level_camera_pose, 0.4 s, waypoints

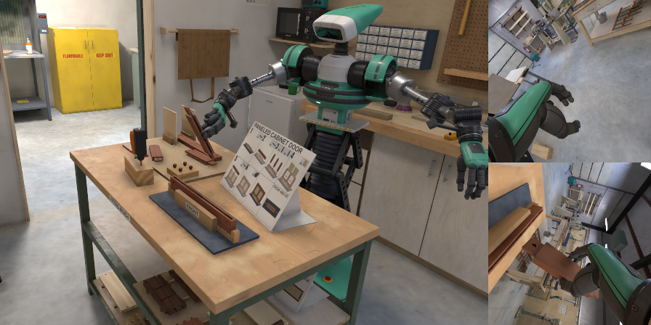R -130 421 1348, -75 41 -52, 54 -9 -84, 44, tips 18 28 124, 22 87 127, 4 87 127, -10 40 66, -21 39 60. L 640 438 991, 3 100 -8, 6 8 99, 40, tips 16 -19 124, 23 -75 125, 6 -74 125, -10 -40 66, -22 -39 60. Base. Camera 700, 2 37 93, 100 -6 0
R468605587425541448554491416044t500500500i500500500m500500500r500500500l500500500 L660610498503600492506508599040t500500500i500500500m500500500r500500500l500500500 B500500500

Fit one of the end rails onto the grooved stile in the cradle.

R444621597425500434566501425029t501528489i499478499m500488499 Lr500500499l501500500
